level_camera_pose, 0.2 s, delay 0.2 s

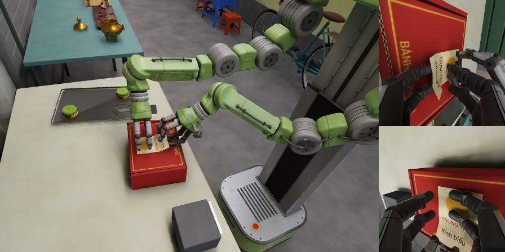R -103 614 527, 12 84 -53, -20 55 81, 23, tips 18 -20 147, 18 19 146, -18 19 147, -18 -19 147. L -35 605 559, -73 67 -18, -65 -75 -16, 25, tips 19 19 147, 18 -22 146, -18 -20 146, -18 19 146. Base. Camera 722, 6 69 72, 100 -9 0
R474653382512584447480555581023t500500500i500500500m500500500r500500500 L491651390427567482435425484025t500500500i500500500m500500500r500500500 B500500500

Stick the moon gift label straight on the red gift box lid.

R474655382513584447480555581031i500509502m500512502r500499500 L493651390428567482435426484023t500499500i500503500
